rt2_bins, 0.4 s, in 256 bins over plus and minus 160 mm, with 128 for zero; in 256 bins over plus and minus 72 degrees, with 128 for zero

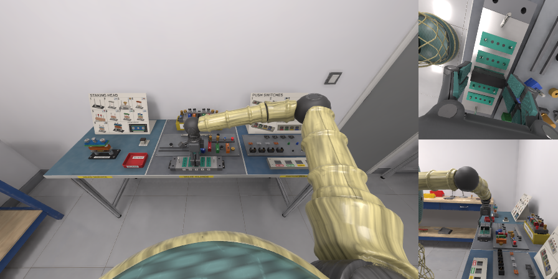R 673 -29 59, 1 0 -100, 99 -17 1, 76. Head -10 42. Camera 133 -15 684, 73 -13 -67, -17 -99 0

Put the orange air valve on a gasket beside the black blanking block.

0 133 116 143 129 128 107 83 128 128
